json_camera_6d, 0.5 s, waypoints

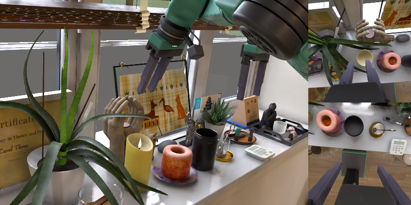R 267 -26 928, -10 95 30, 70 -15 69, 80. L -17 -37 781, -38 76 53, 70 -15 70, 25. Camera 497, 10 -95 -30
{"right": {"position": [0.267, -0.026, 0.928], "rotation": [-0.703, -0.283, 0.652, 0.704, -0.149, 0.694], "gripper": 0.080}, "left": {"position": [-0.017, -0.037, 0.781], "rotation": [-0.613, -0.632, 0.474, 0.695, -0.147, 0.704], "gripper": 0.025}}

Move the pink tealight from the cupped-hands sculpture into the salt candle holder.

{"right": {"position": [0.268, -0.026, 0.928], "rotation": [-0.703, -0.284, 0.652, 0.704, -0.148, 0.694], "gripper": 0.080}, "left": {"position": [-0.021, -0.017, 0.857], "rotation": [-0.461, -0.850, 0.256, 0.689, -0.161, 0.707], "gripper": 0.009}}
